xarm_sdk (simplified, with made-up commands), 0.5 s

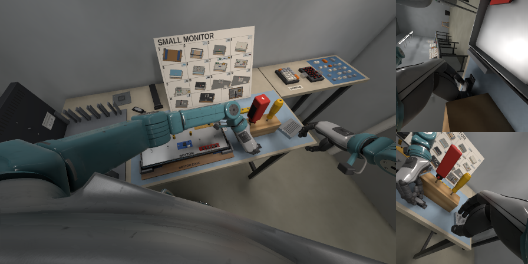R 456 -292 125, 15 7 -99, 89 41 17, 34, tips 15 23 125, 21 72 125, 4 71 125. L 450 -145 7, 32 -52 -79, 85 53 0, 10, tips 15 -28 124, 15 -63 126, 6 -43 74. Base. Head 16 58. Camera 126 19 563, 51 14 -85, 27 -96 0
right.set_servo_cartesian([455.9, -292.0, 125.1, 170.2, 0.0, 114.8])
right.set_gripper_position(299)
right.move_thumb(15.4, 22.7, 124.6)
right.move_index(20.7, 71.5, 125.1)
right.move_middle(4.3, 71.3, 125.2)
left.set_servo_cartesian([450.2, -145.3, 7.4, -179.8, 37.8, 122.1])
left.set_gripper_position(89)
left.move_thumb(15.2, -28.5, 124.4)
left.move_index(15.4, -63.5, 125.8)
left.move_middle(6.1, -43.5, 74.3)
base.move(0.0, 0.0, 0.0)
head.move(15.6, 58.1)

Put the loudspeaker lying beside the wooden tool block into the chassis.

right.set_servo_cartesian([455.9, -292.0, 125.0, 170.2, -0.1, 114.8])
right.set_gripper_position(303)
right.move_thumb(15.3, 21.8, 124.9)
right.move_index(20.7, 71.6, 125.1)
right.move_middle(4.0, 71.5, 125.0)
left.set_servo_cartesian([450.2, -145.2, 7.2, -179.9, 37.8, 122.1])
left.set_gripper_position(0)
left.move_thumb(16.3, -45.5, 119.5)
left.move_index(17.5, -48.0, 120.6)
left.move_middle(6.2, -43.6, 68.8)
